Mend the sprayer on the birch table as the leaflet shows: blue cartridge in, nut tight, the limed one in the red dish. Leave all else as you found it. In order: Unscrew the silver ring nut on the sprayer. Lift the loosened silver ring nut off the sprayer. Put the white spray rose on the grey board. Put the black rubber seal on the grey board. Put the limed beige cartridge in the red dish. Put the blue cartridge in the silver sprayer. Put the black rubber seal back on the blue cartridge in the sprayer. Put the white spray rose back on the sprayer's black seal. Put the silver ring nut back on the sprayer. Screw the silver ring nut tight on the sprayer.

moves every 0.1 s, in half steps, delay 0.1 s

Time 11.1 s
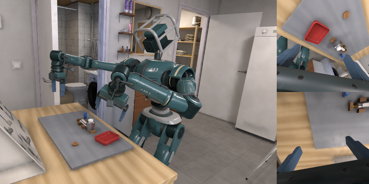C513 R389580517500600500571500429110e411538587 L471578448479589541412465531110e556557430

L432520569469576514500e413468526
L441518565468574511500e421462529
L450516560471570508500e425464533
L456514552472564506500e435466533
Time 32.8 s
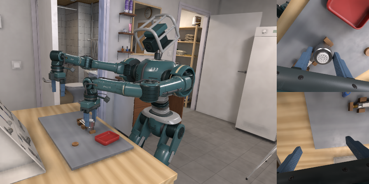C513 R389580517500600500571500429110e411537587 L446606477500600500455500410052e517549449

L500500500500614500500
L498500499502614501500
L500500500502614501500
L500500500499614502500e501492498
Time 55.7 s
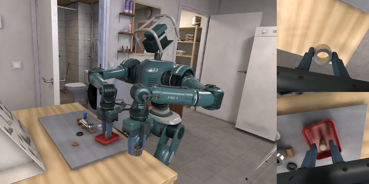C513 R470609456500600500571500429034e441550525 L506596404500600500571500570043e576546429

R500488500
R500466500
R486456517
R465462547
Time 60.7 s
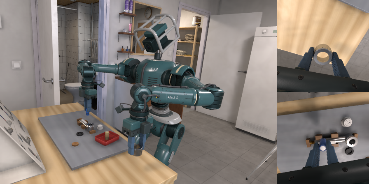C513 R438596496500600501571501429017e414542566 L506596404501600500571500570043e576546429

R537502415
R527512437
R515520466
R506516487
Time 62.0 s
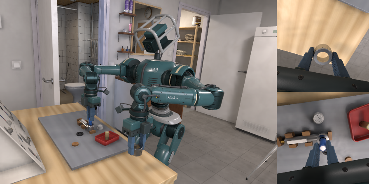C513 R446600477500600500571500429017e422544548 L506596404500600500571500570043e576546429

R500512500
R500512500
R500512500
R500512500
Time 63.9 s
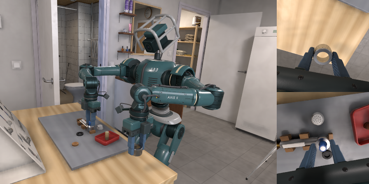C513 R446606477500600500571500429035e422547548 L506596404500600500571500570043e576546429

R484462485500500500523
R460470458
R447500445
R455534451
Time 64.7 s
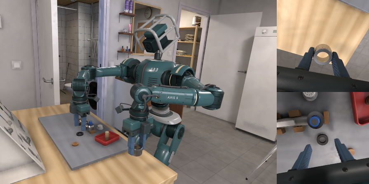C513 R436609466500600501571501429058e427549540 L506596404500600500571500570043e576546429

hold
hold
R499508502498500499490
R499518502
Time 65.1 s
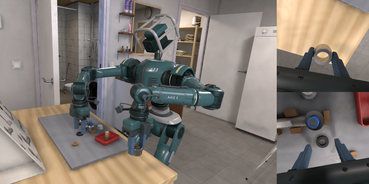C513 R436611466500600500571500429058e427550540 L506596404500600500571500570043e576546429

R500522500
R500520500
R500512500
hold
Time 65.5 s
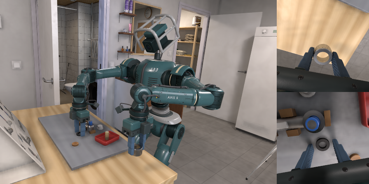C513 R435616466500600500571500429048e427552540 L506596404500600500571500570043e576546429

hold
R502500501500500500460
R502500501500500500460
R500500500500500500460
R500500500500500500465
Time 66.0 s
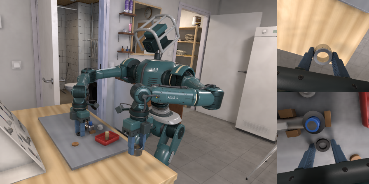C513 R436616466500600500571500429035e427552540 L506596404500600500571500570043e576546429

R500498500
R500490500
R500480500
R500476500
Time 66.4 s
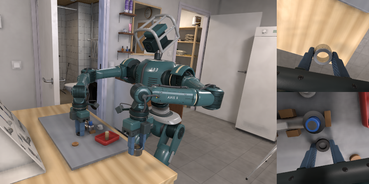C513 R436615466500600500571500429033e427552540 L506596404500600500571500570043e576546429

R500478500
R500486500
hold
hold
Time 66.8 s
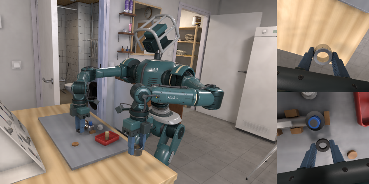C513 R436611466500600500571500429033e426550541 L506596404500600500571500570043e576546429

hold
R500484500
R502464501
R508440509
R518432519
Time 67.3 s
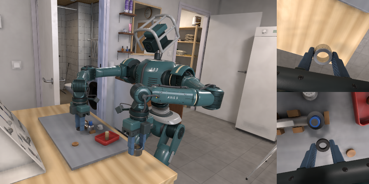C513 R436607466500600500571500429033e426548541 L506596404500600500571500570043e576546429

R537452540
R552480554
R544508545
R526520526
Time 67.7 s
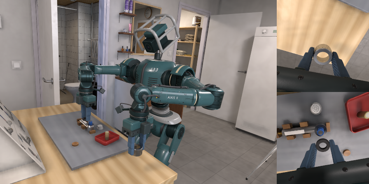C513 R443598474500600499571500429033e422543546 L506596404500600500571500570043e576546429

R511518509
hold
hold
hold
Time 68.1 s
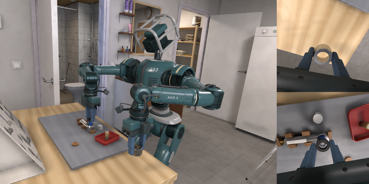C513 R446600477500600500571499429033e421545548 L506596404500600500571500570043e576546429

R502502501
R502504501
R500506500
R500508500
R500508500
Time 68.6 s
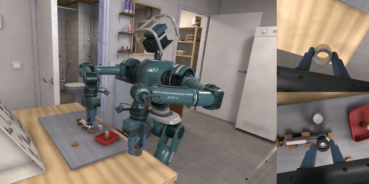C513 R446601477500600500571499429033e421545548 L506596404500600500571500570043e576546429

R500510500
R500512500
R500512500
R500510500
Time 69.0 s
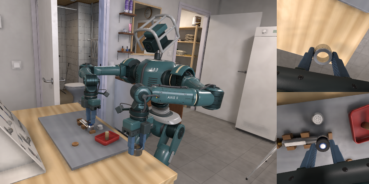C513 R446603477500600500571500429033e421546548 L506596404500600500571500570043e576546429

R500512500
R500510500
R500508500
R500506500
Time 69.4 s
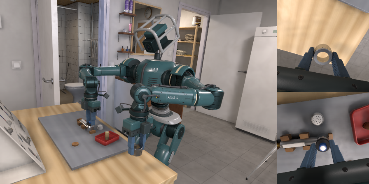C513 R446606477500600500571499429033e421547548 L506596404500600500571500570043e576546429

hold
hold
R500502500502500501515
hold
R500502500500500500500
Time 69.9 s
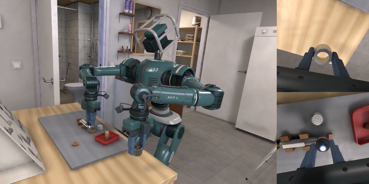C513 R446606477500600500571500429034e422547548 L506596404500600500571500570043e576546429

hold
R500490500
R500474500
R512466514
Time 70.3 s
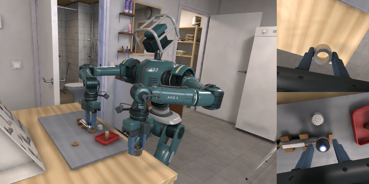C513 R446606477500600500571500429048e422547548 L506596404500600500571500570043e576546429

R534468537
R547490550500500500508
R547520547
R534542535
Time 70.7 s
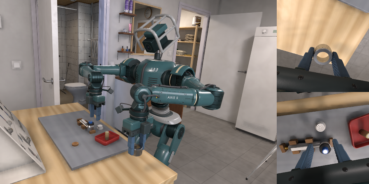C513 R452600483500600499571500429051e420545551 L506596404500600500571500570043e576546429

R518546516
R503536502
R500518500
hold
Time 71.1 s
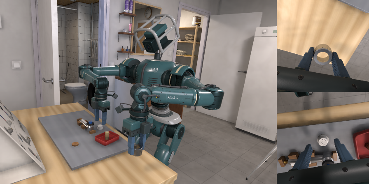C513 R457608487500600500571500429056e419549553 L506596404500600500571500570043e576546429

hold
hold
R500512500500500500486
R500522500
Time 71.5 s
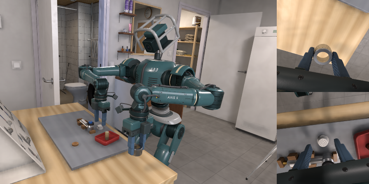C513 R457609487500600500571500429054e419549553 L506596404500600500571500570043e576546429

R500528500
R498526499
R498518499
hold
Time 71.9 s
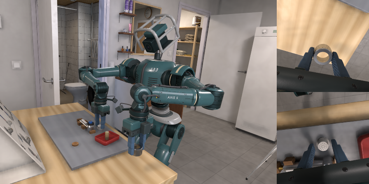C513 R457614487500600500571500429042e419552552 L506596404500600500571500570043e576546429

hold
R500500500500500500460
R500500500500500500460
R500500500500500500464
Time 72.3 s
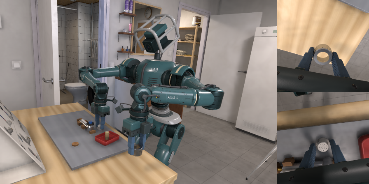C513 R457615487500600500571500429031e419552552 L506596404500600500571500570043e576546429

hold
R500498500
R500490500
R500480500
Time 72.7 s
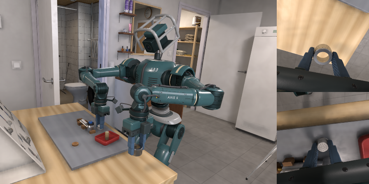C513 R457615487500600500571500429025e419552552 L506596404500600500571500570043e576546429

R500476500
R500476500
hold
R500496500
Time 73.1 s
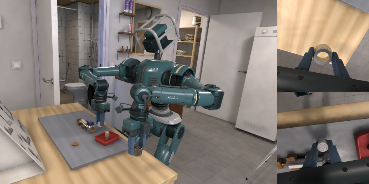C513 R457610487500600500571500429025e419550552 L506596404500600500571500570043e576546429

hold
hold
R502482501
R500464500
R491442493e500464497
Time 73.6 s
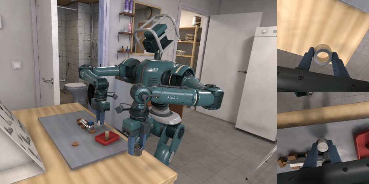C513 R457607487500600500571500429025e419549552 L506596404500600500571500570043e576546429

R481434482
R464452461
R450482447
R456506455
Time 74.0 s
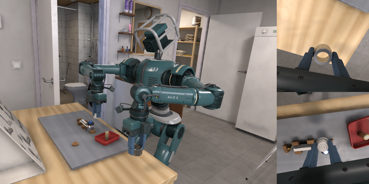C513 R451597482500600500571500429025e420543551 L506596404500600500571500570043e576546429

R474518474
R490518490
hold
hold
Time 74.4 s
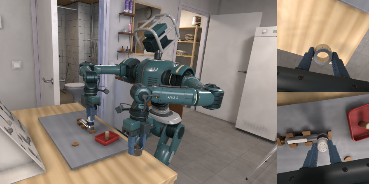C513 R446599477500600500571500429025e421544548 L506596404500600500571500570043e576546429

hold
hold
R500504500
R502506501
R502506501
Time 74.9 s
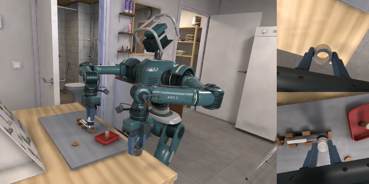C513 R446600477500600500571500429025e421544548 L506596404500600500571500570043e576546429

R500508500
R500510500
R500512500
R500510500
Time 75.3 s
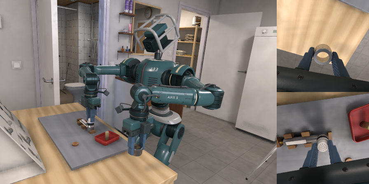C513 R446602477500600500571500429025e421545548 L506596404500600500571500570043e576546429

R500506500
R500502500
hold
hold
R500500500500500500517 L486498517
